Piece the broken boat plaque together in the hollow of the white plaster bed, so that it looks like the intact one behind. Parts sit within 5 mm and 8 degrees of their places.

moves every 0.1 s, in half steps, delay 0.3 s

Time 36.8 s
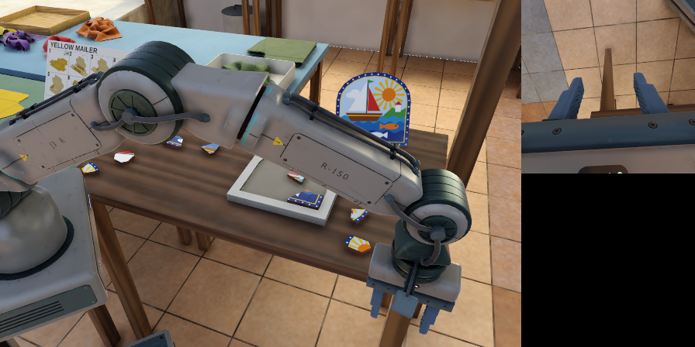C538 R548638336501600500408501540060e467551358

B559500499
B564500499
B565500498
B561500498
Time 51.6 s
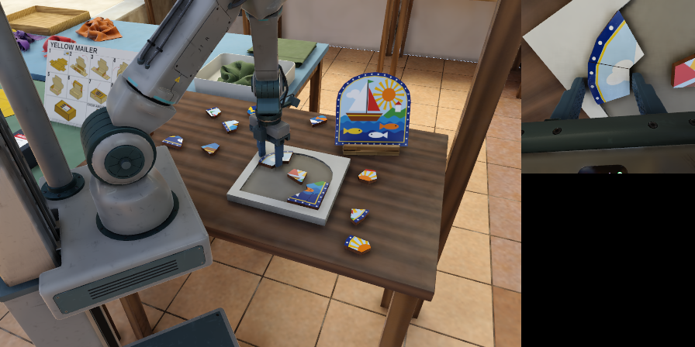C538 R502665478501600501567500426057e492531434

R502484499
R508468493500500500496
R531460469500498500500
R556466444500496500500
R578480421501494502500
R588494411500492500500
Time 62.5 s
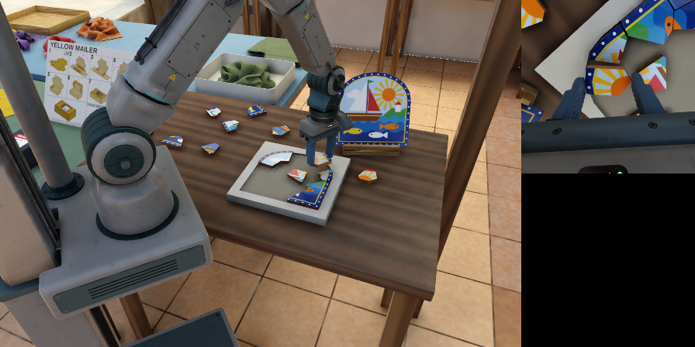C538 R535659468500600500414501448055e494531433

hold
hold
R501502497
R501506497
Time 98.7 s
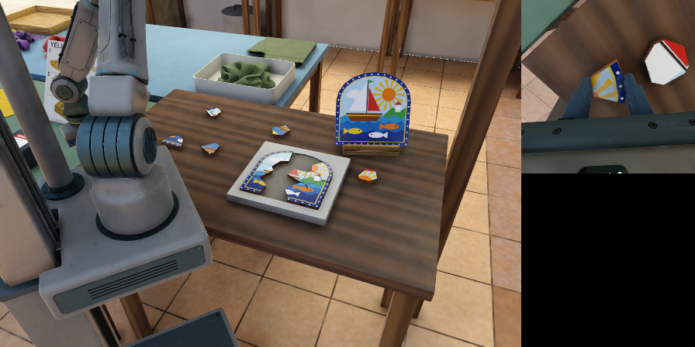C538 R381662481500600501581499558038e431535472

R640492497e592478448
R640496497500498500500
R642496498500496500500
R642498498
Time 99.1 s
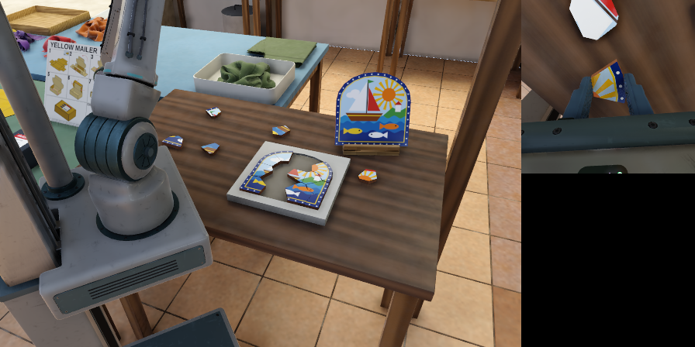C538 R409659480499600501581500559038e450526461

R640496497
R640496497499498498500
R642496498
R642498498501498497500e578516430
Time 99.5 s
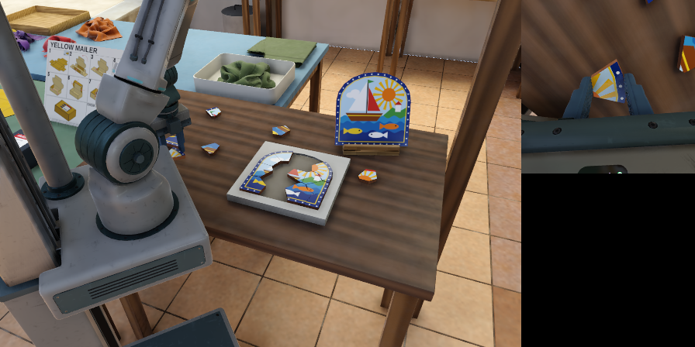C538 R438658480499600501580500561038e469524450

R641498496502498499500e575520428
R641498496500496500500e567524430
R641496496e559526434
R641494496e555530438
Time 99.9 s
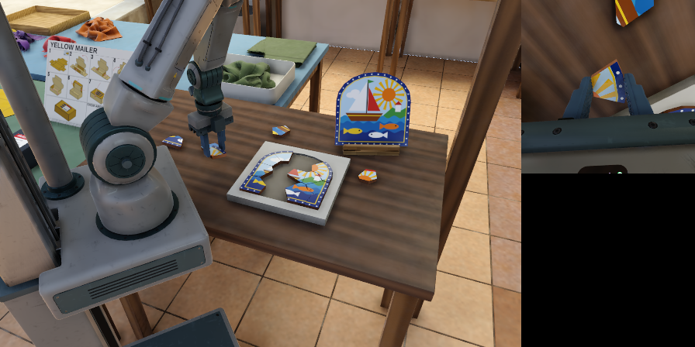C538 R471657479500600501579500562038e489527432

R640494494501498497500e553532442
R640496494501496497500
R638500494
R625506496
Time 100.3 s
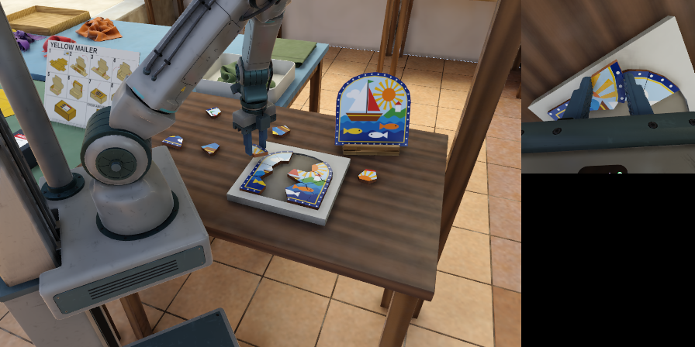C538 R499656478500600500578500563038e501533419

R606512495500498500500
R575520496
R544526497
R518520499
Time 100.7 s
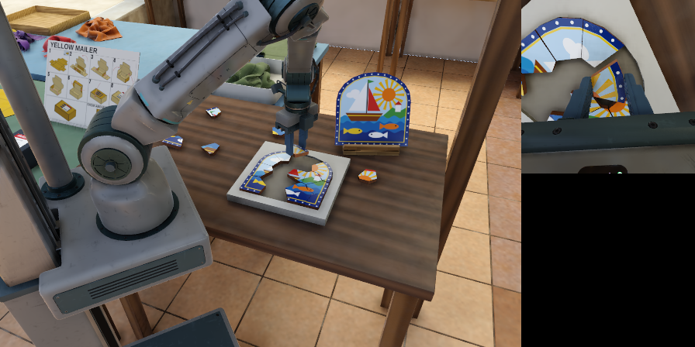C538 R522657477500600500577500564038e508539413

hold
hold
hold
hold
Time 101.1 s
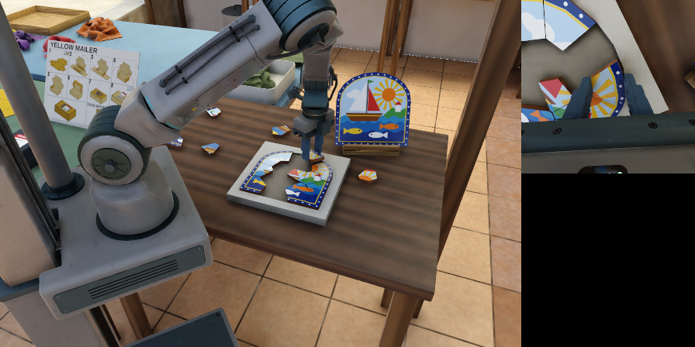C538 R531661476500600500576500565038e512546412

R500502500
R499506498502498499500
R499514498
R499518498
R500516500
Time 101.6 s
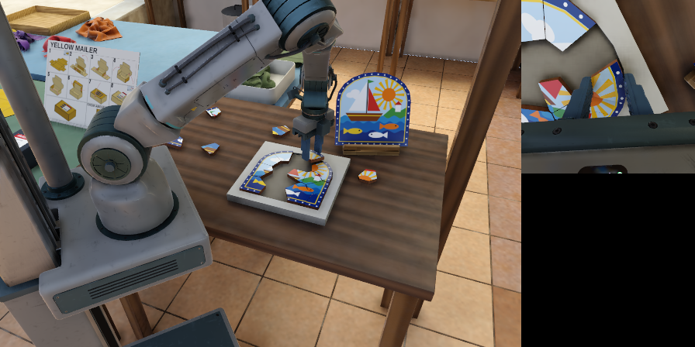C538 R531661476500600501576500565038e512546412

R501512502
R503508501
R506504499
hold
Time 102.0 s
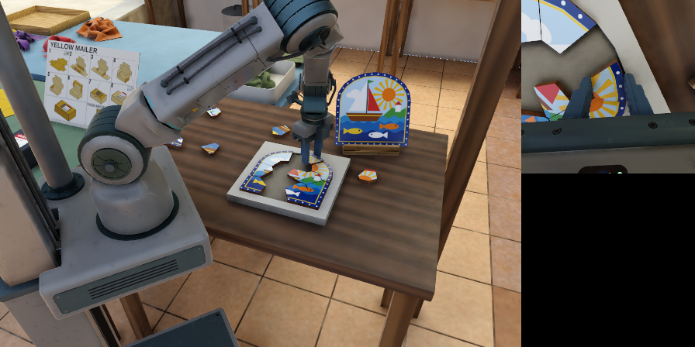C538 R531665476500600501576499565038e513548413

R502500499500500500510
R500500500500500500508
hold
hold
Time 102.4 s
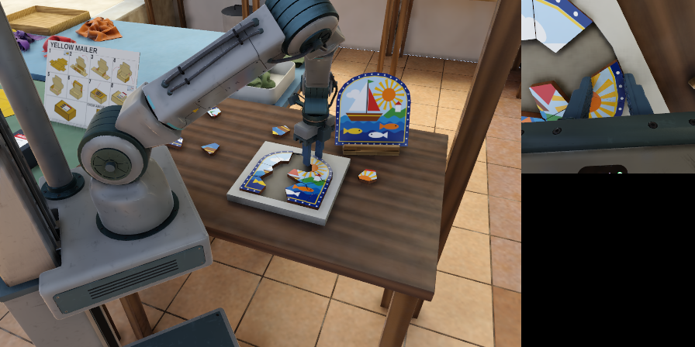C538 R531665476500600501576499565048e514548413

hold
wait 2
R499480503500502500500e496494493
R496462509500506500526e490484494
R482458542500520500500e484480525
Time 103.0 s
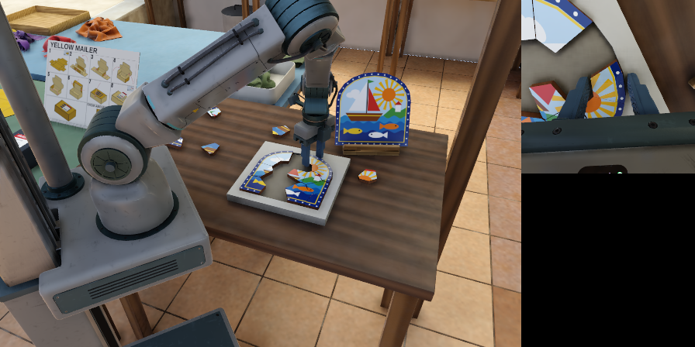C538 R532665476500600501576499565046e514548413

R466468580500534500500e482488562
R454484612498546501500e479502591
R450498623498552501500e478516605
R447506624500554500500e474524607
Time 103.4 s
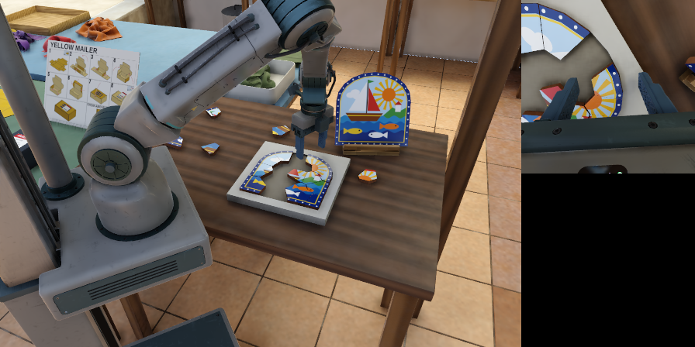C538 R528658484500600501584499555072e511545417

R449510623500554500500
R453516610500548500500
R463524591500540500500
R477532558502526499500
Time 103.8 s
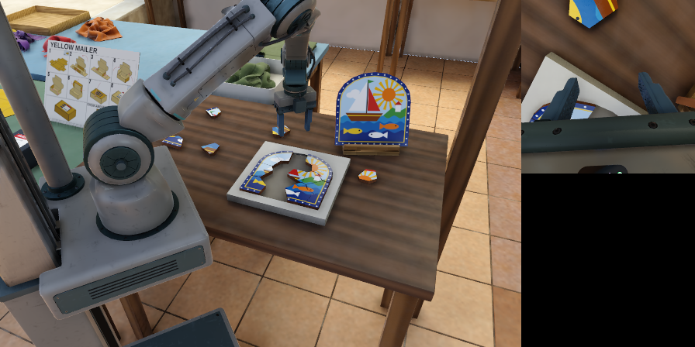C538 R519658506500600500597500526072e507548433

R488536529502514499500
R498524508
hold
hold
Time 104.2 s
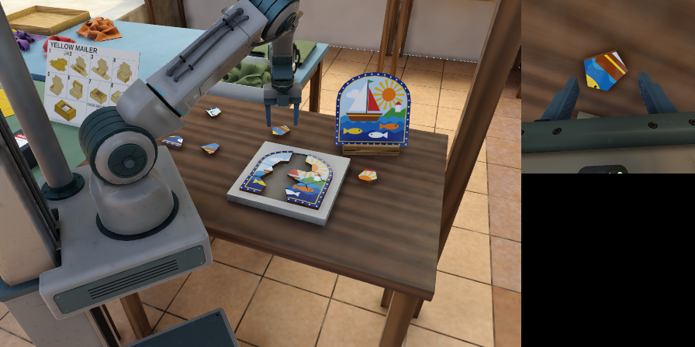C538 R512664523500600501600500500072e502556451

R499500498
hold
R500504500
R499512498500502500500
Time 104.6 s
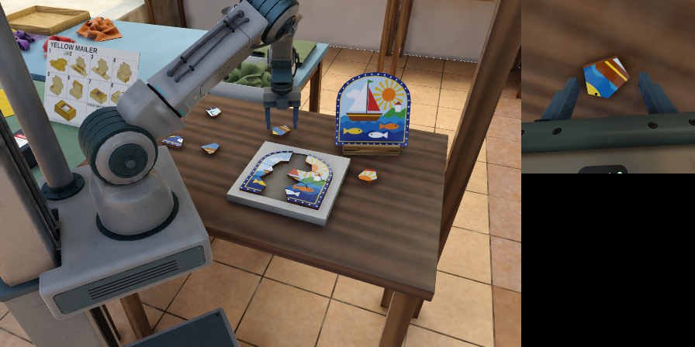C538 R512666523500600501600500500072e502556452

R499518498
R499516498
R500508500500500500473
hold
hold
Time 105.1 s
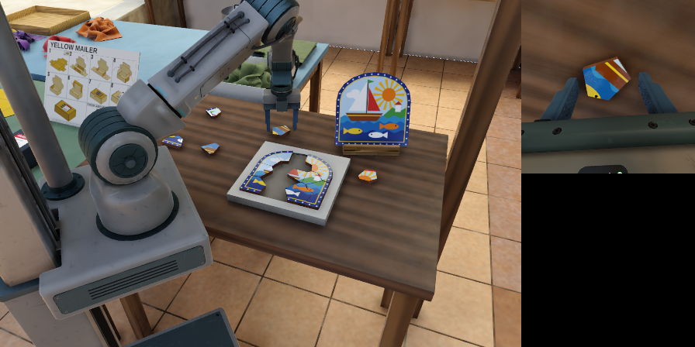C538 R512668523500600501600500499072e502557452

hold
R502488495
R500466487500498500500
R497450461500492500500
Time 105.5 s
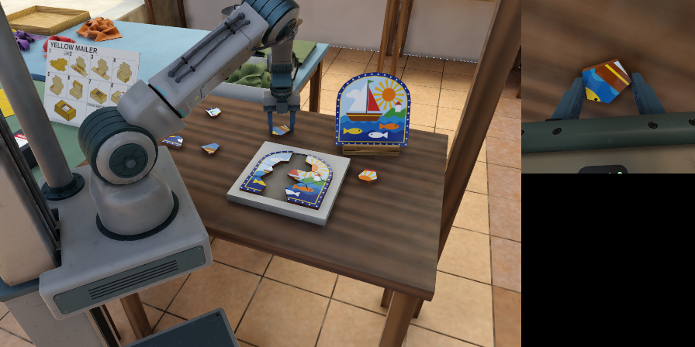C538 R512669523500600501600500499055e502558453

R492448422500486500500e505436434
R488462390500480500500e506432415
R488476372500476500500
R483488368498474501500
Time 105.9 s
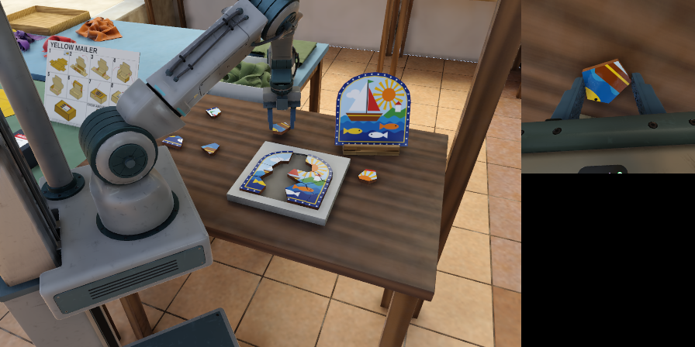C538 R512663519500600501600500502055e501553449

R482492366498474501500
R480492367498476501500
R481490369500476500500
R482492380500476500500e484460420
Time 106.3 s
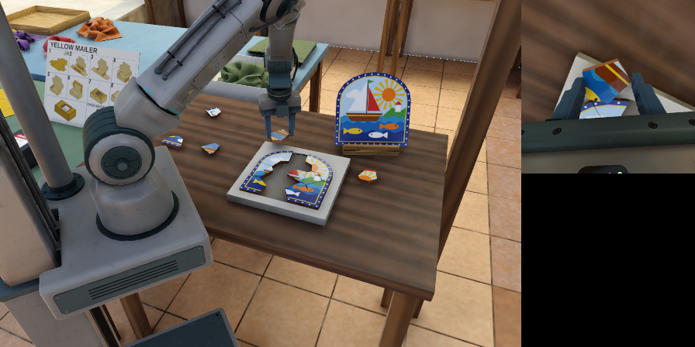C538 R509658495501600501599499517055e502539431

R486500394498478501500
R489512422498484501500
R493526454
R496526480500496500500
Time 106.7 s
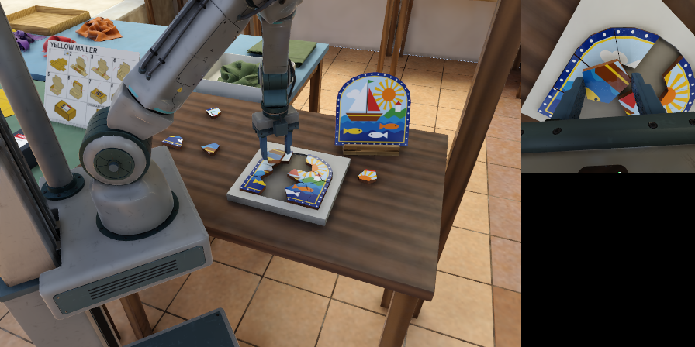C538 R505656466501600501593499536055e497528412

hold
hold
hold
hold
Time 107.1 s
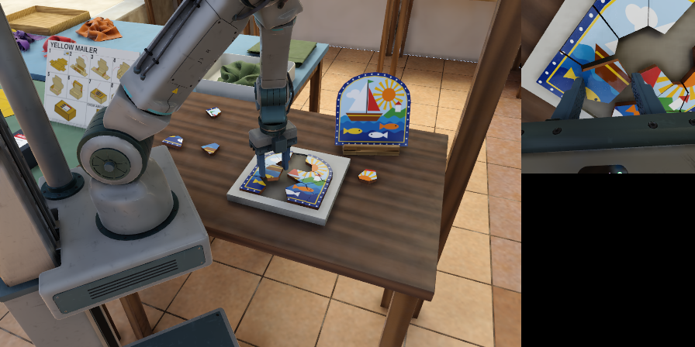C538 R504661458501600501591499541055e498528410

R500504500
R497506499
R497510499
R500512500
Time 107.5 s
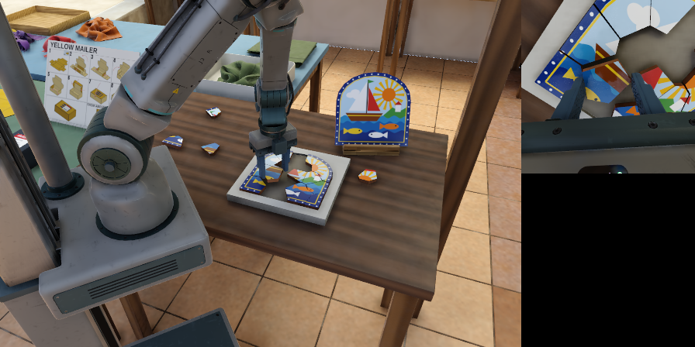C538 R504661458501600501591499541055e498528411

R500512500
R500510500
R497506499
R496502502
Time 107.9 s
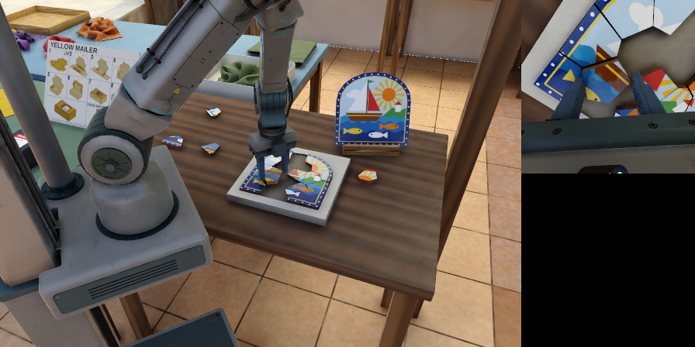C538 R504663458501600500591499541055e499530412

hold
R498500501500500500510
R499500498500500500508
hold
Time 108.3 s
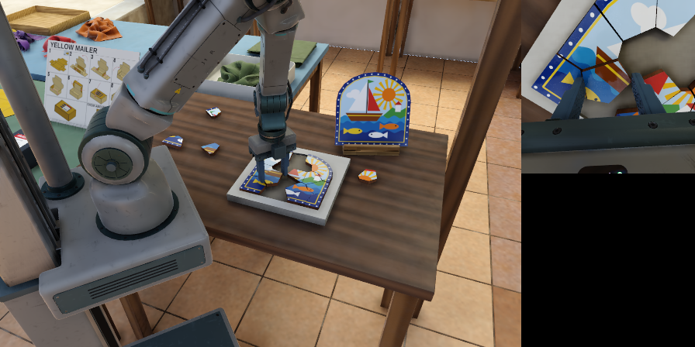C538 R503664458501600501591499541055e499530413

hold
hold
hold
R503480501500502500500
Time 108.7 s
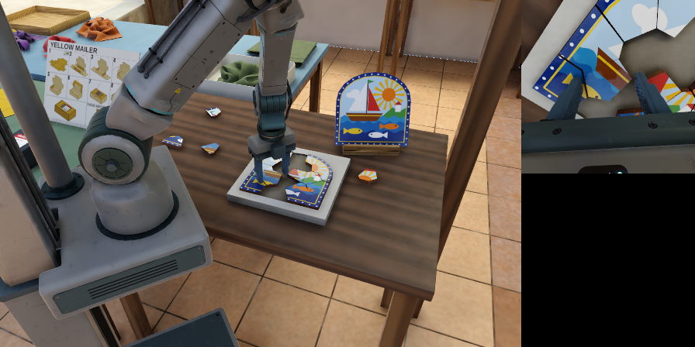C538 R503664458501600501591499541063e499530413

R513462502500506500495
R551458502500526500500
R591470505500548500500
R623488508501562502500
R633500510500568500500e541542487
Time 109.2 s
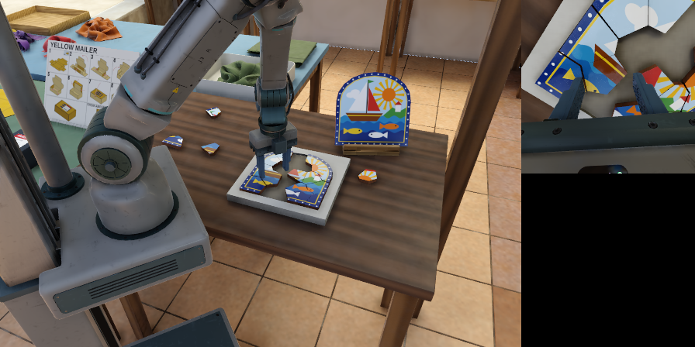C538 R505659458501600501592499538058e498528411

R635508506500572500500e544548497
R635508506500572500500e542550507
R635508509500570500500e540552515
R633510510500568500500e541558521
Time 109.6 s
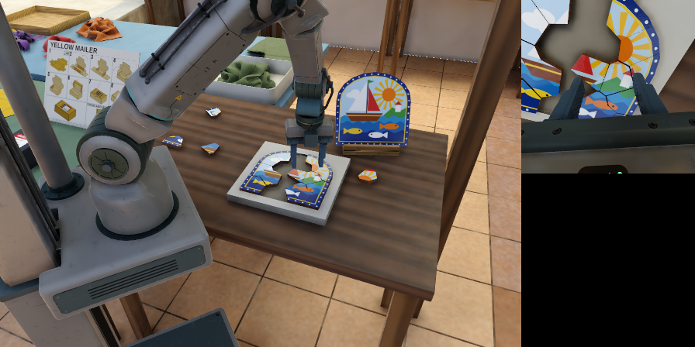C538 R533657459500600500599500489058e505535406

R620518508499562498500e538560525
R600526505499552498500
R565534503499534498500
R533536502501518497500
